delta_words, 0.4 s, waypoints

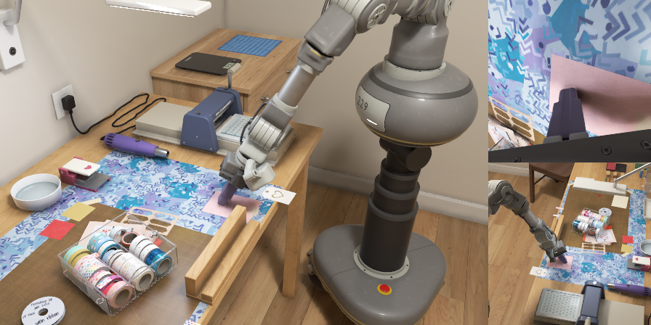R -51 741 988, -47 88 2, 88 47 -3, 0. Camera 757, 0 54 84, 100 0 0

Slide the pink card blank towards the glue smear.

R right 54 down 7 near 23 tipright 2
